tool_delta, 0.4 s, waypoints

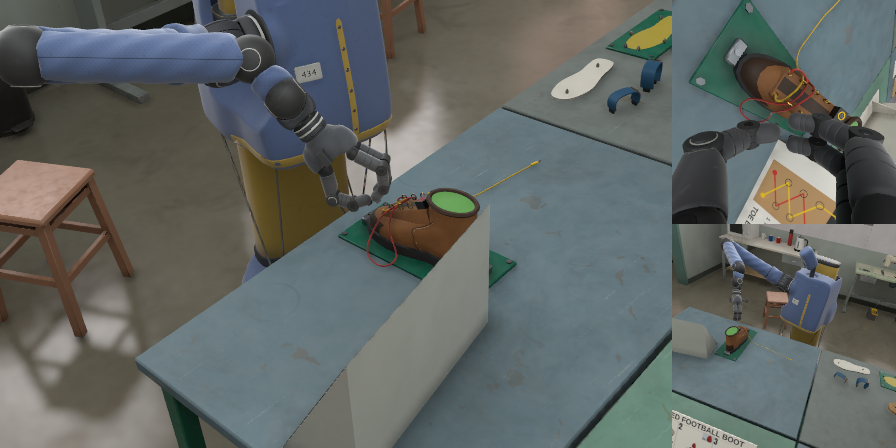R -14 988 1414, 58 80 -19, 80 -60 -8, 6, tips 0 -15 158, 15 14 160, -15 14 160. Base. Camera 1911, -5 59 80, 100 9 0

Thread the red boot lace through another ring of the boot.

R519519496523492460501t500500500i500500500m500501500 B500500500
